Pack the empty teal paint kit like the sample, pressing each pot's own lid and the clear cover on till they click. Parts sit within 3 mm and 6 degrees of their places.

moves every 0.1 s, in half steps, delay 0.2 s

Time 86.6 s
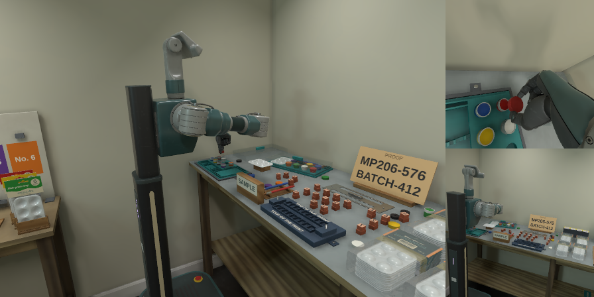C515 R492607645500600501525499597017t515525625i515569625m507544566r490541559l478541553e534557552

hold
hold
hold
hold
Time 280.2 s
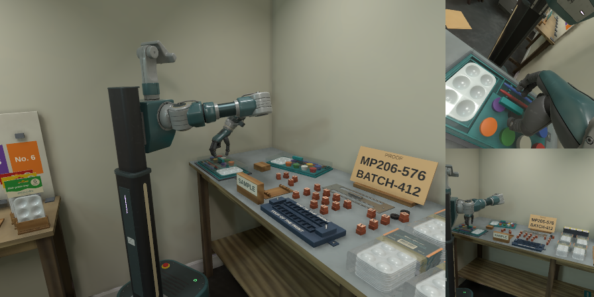C515 R495599610500600499411500455053t515513624i524581625m506579625r490540563l478539558e539529550

R532450429i500499500r500500502
R535460422
R534464419
R531468422
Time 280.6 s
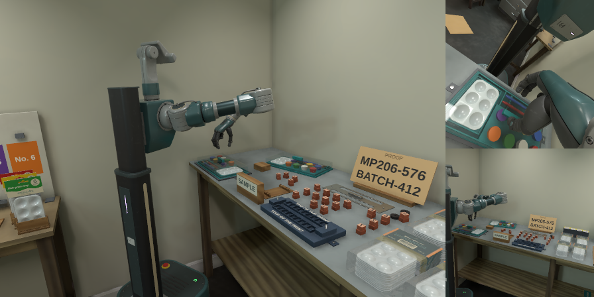C515 R500587598500600500411500455051t515514624i524580625m506579625r490540565l478539559e538528533

R527474435
R518480453
R509488476
hold
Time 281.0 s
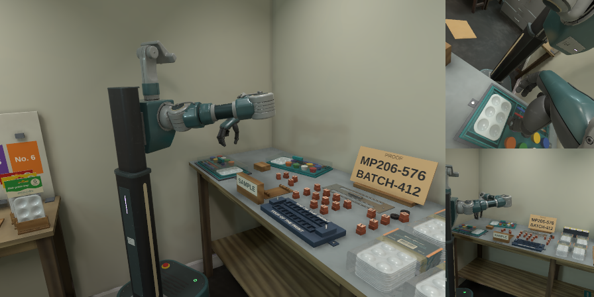C515 R507581583500600500411500455050t515514624i524579625m506579625r490540566l478539559e536531518

hold
hold
hold
hold
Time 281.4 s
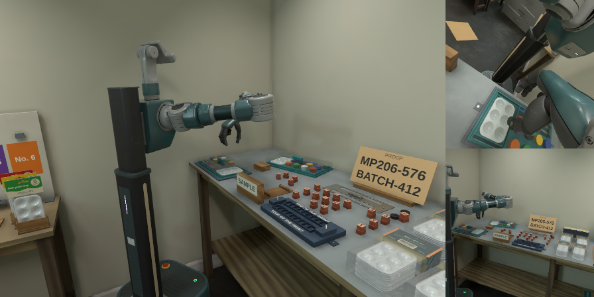C515 R508580581500600499411500455050t515514624i524579625m506579625r490540566l478539559e536531517

hold
hold
hold
hold
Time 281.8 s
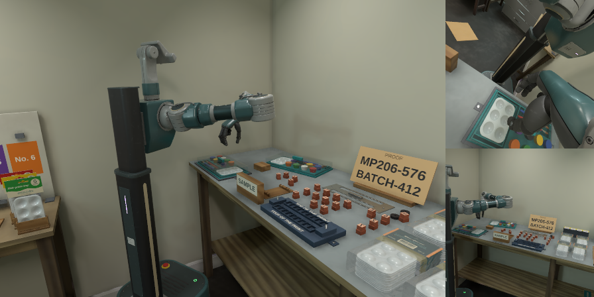C515 R508580581500600499411500455050t515514624i524579625m506579625r490540566l478539559e536531517

hold
hold
hold
hold
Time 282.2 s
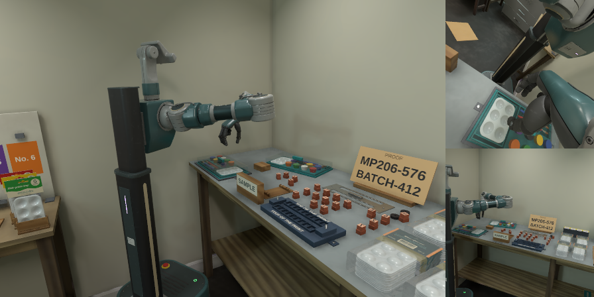C515 R508580581500600499411500455050t515514624i524579625m506579625r490540566l478539559e536531517

done
